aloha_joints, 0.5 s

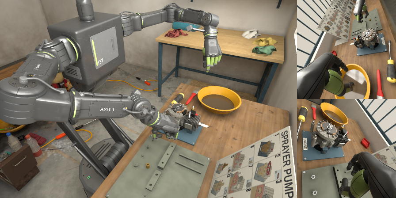R joints 102 51 -121 111 78 -31 19, 472 -146 919, -1 1 -100, 68 73 0, 13, tips 18 27 106, 18 67 108, 7 43 74, -10 41 66, -22 39 60. L joints 96 66 -92 96 112 -62 -34, 492 273 1030, 0 0 -100, -51 86 0, 19, tips 15 -23 124, 15 -71 126, 6 -43 74, -10 -40 66, -21 -39 60. Torso joints 435. Base. Camera 671 -605 1476, -41 69 -60, 87 49 -2
[1.678, 1.147, -1.604, 1.677, 1.957, -1.075, -0.587, 0.20, 0.015, -0.023, 0.124, 0.015, -0.071, 0.126, 0.006, -0.043, 0.074, -0.010, -0.040, 0.066, -0.021, -0.039, 0.060, 1.776, 0.885, -2.103, 1.933, 1.360, -0.547, 0.337, 0.13, 0.018, 0.027, 0.106, 0.018, 0.067, 0.108, 0.007, 0.043, 0.074, -0.010, 0.041, 0.066, -0.022, 0.039, 0.060, 0.435, 0.000, 0.000, 0.000]

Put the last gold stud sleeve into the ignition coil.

[1.677, 1.145, -1.604, 1.674, 1.957, -1.076, -0.589, 0.20, 0.015, -0.023, 0.124, 0.015, -0.071, 0.126, 0.006, -0.043, 0.074, -0.010, -0.040, 0.066, -0.021, -0.039, 0.059, 1.620, 1.105, -2.056, 1.814, 1.850, -0.559, -0.559, 0.13, 0.017, 0.027, 0.106, 0.018, 0.067, 0.108, 0.007, 0.044, 0.073, -0.010, 0.041, 0.065, -0.021, 0.039, 0.059, 0.435, 0.000, 0.000, 0.000]
